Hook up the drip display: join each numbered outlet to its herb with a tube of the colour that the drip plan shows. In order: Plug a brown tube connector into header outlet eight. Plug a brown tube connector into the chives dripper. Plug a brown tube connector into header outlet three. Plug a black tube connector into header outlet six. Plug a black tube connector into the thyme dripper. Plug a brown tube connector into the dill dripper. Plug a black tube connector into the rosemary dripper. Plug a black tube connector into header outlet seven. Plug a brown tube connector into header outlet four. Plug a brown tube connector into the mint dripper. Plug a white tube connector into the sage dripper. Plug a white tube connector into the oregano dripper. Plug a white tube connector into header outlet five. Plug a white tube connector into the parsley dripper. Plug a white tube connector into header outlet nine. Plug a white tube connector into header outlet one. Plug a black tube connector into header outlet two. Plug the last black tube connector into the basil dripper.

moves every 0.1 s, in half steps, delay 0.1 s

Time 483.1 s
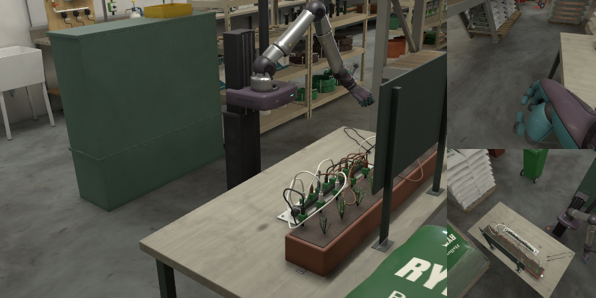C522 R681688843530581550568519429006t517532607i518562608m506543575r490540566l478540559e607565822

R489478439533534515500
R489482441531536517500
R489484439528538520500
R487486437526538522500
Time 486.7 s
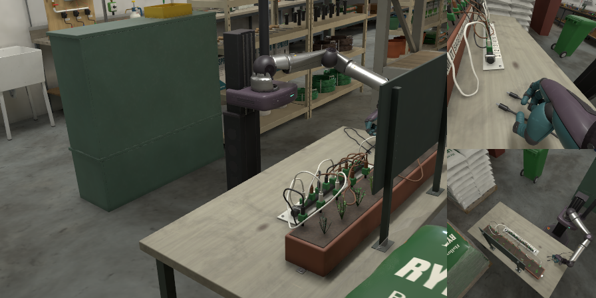C522 R668700745509590458403500477006t517532607i518562608m506543575r490540566l478540559e629624832

hold
hold
hold
R498512482500504500500
R497526464500510500500
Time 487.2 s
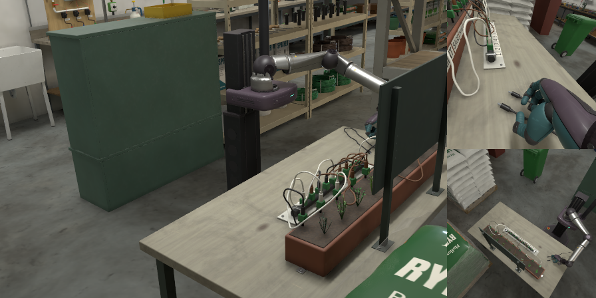C522 R668701744510590458403500477006t517532607i518562608m506543575r490540566l478540559e629625832

R498536452500514500500
R496538453502514500500
R497536464502512500500
R496534476
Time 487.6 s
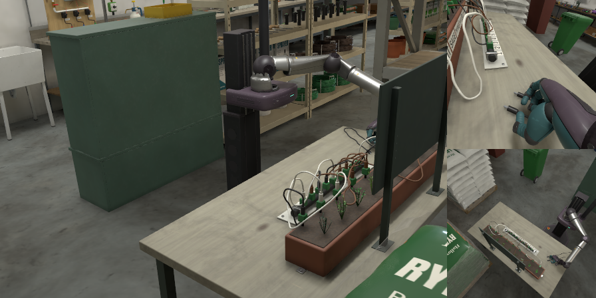C522 R667706738507590458401500484006t517532607i518562608m506543575r490540566l478540559e631629823

R497532486
R499528494
R496522498
R498518500
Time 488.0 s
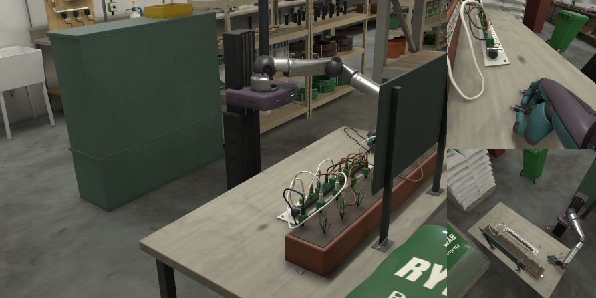C522 R667711735505591458401499487006t517532607i518562608m506543575r490540566l478540559e632632818

R498510500
hold
Rt500499500
hold
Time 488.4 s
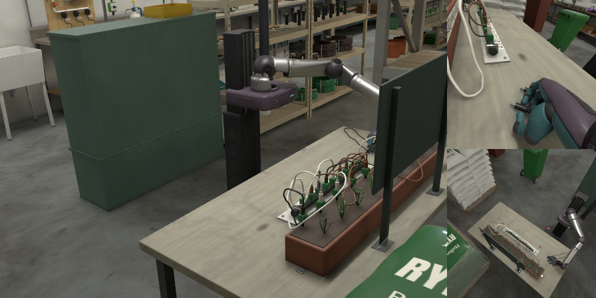C522 R667714735505591458401500487005t518532606i518562608m506543575r490540566l478540559e632634817

hold
hold
R500498500i499500500
R502496500t500499501
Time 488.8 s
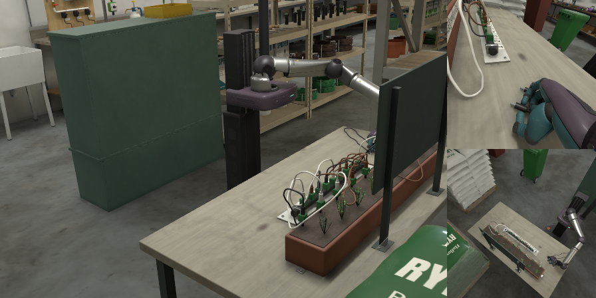C522 R667714735505591458401500487006t518532606i518562608m506543575r490540566l478540559e632634817

R502494500
hold
R500496500
hold
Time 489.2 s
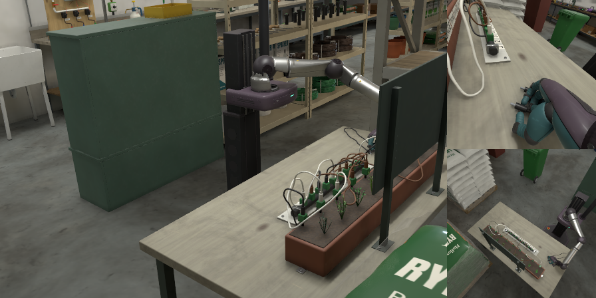C522 R668713735505591458401500487007t518531607i518562608m506543575r490540566l478540559e632634817

hold
hold
hold
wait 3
Rt500505500i501495500
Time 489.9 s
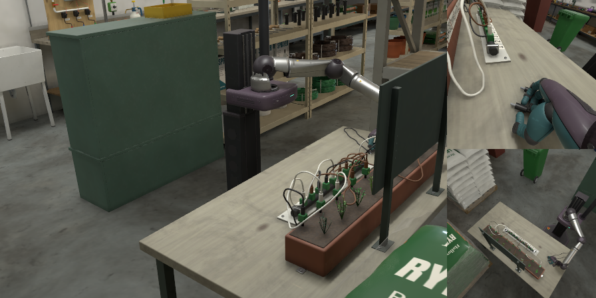C522 R668713735505591458401500487007t518531607i518562608m506543575r490540566l478540559e632634817

hold
Ri501495500
Rt500498499i500499499
R496500500t501505496i501494496m500500498r500500498l501500499
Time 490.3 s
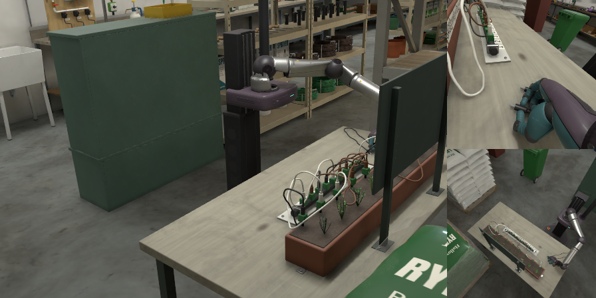C522 R668713735505591458401500487002t518534607i519559608m506543575r490540566l478540559e632634817

Rt501512492i502488492m500500497r500500497l501500497
Rt502518490i503485490m500500497
Rt502516491i503485491m500500497r500500497
Rt501515492i503485492m500500497r500500497l500500498
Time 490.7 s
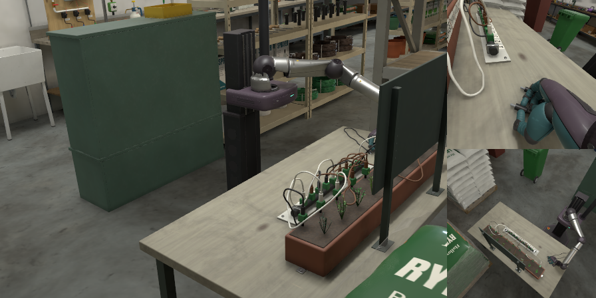C522 R668713735505591458401500487000t518535605i519558607m507544572r490540564l479540557e632634817

Rt501510495i502489495m500500497l500500498
R498498500t500506497i501492496m500500497r500500497l500501498
Rm500500497r500500497l500501498
Rm500500497l500501498
